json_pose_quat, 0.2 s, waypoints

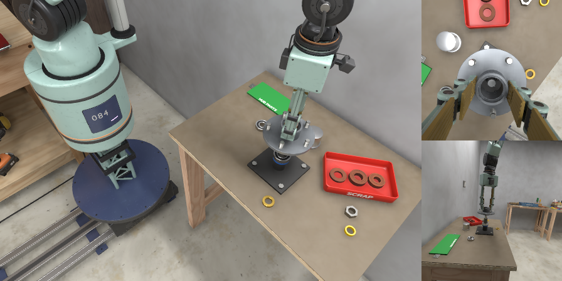R 675 314 207, 0 0 -100, 44 -90 0, 57. Base. Camera 947 -194 805, -48 40 -78, 65 76 0
{"arm": {"position": [0.675, 0.314, 0.207], "rotation": [0.001, 0.974, 0.228, 0.002], "gripper": 0.057}, "base": [0.000, 0.000, 0.000]}

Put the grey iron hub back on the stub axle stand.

{"arm": {"position": [0.675, 0.314, 0.171], "rotation": [0.001, 0.974, 0.228, 0.001], "gripper": 0.047}}
